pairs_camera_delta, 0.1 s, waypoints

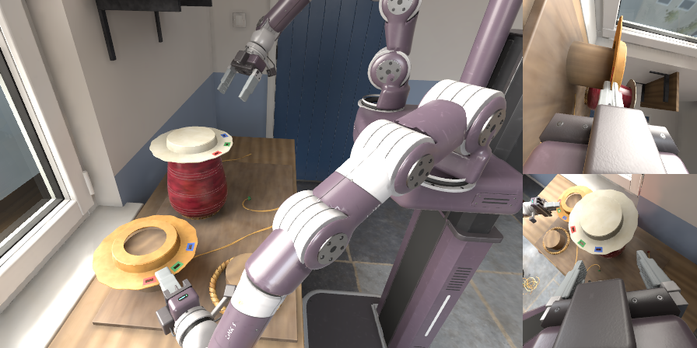R -87 -250 884, -49 87 -1, -69 -39 61, 94. L -205 216 610, -62 -41 67, 0 -85 -52, 1. Base. Camera 616, 2 -85 -53

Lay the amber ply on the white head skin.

R: position x=+1 y=+0 z=+0 | L: position x=+1 y=-15 z=-9 rotation rx=-1.1 ry=+0.9 rz=-0.5 grip=-1 | base forward=+0 left=+0 turn_left=+0.0
